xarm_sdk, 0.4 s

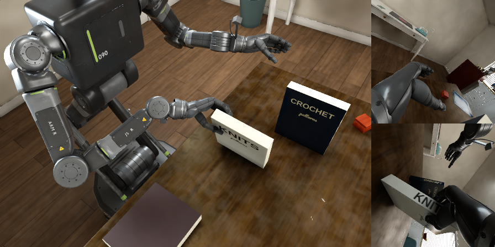R 454 78 172, 89 7 -44, 0 99 16, 27, tips 16 21 124, 18 64 125, 5 63 125, -12 60 121, -27 60 108. L 461 432 242, 97 0 -24, 0 -100 0, 91, tips 15 7 125, 21 -100 126, 4 -100 126, -13 -100 121, -28 -100 105. Camera 758 -452 887, -43 49 -76, 79 62 -5
right.set_servo_cartesian([454.3, 77.7, 172.4, 160.3, 62.1, 162.7])
right.set_gripper_position(243)
right.move_thumb(15.5, 20.9, 124.2)
right.move_index(18.0, 64.3, 125.2)
right.move_middle(4.5, 62.5, 125.3)
right.move_ring(-12.2, 60.3, 121.4)
right.move_little(-27.3, 59.8, 108.5)
left.set_servo_cartesian([461.1, 432.0, 241.7, 179.4, -75.9, 0.7])
left.set_gripper_position(810)
left.move_thumb(15.1, 6.7, 124.5)
left.move_index(21.0, -99.6, 125.6)
left.move_middle(3.9, -99.9, 125.7)
left.move_ring(-12.8, -100.3, 121.1)
left.move_little(-27.8, -100.3, 104.5)

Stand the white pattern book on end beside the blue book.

right.set_servo_cartesian([527.4, 101.3, 171.5, 186.3, 62.7, 185.8])
right.set_gripper_position(111)
right.move_thumb(15.2, 66.8, 103.5)
right.move_index(20.0, 37.3, 114.2)
right.move_middle(5.0, 50.1, 120.3)
right.move_ring(-12.2, 56.4, 120.4)
right.move_little(-27.3, 60.4, 108.5)
left.set_servo_cartesian([461.6, 432.4, 241.4, 179.4, -76.0, 0.7])
left.move_thumb(15.2, 6.6, 124.6)
left.move_middle(3.8, -99.7, 125.7)
left.move_little(-27.8, -100.4, 104.7)
